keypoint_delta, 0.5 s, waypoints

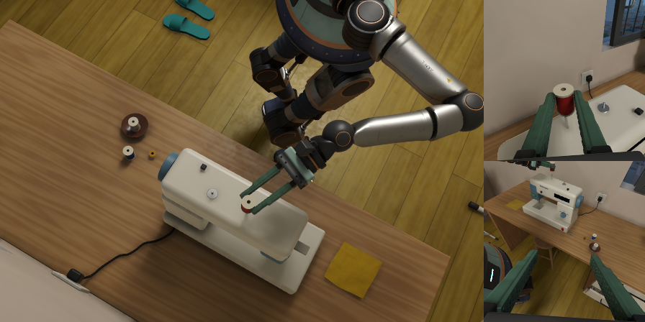R 13 862 918, -7 59 -80, -100 -3 6, 80. L 74 967 264, -78 30 -55, -57 1 82, 28. Camera 2090, 5 94 34, 100 -6 0

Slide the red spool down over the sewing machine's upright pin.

R500500500 L500509500516500477483501524
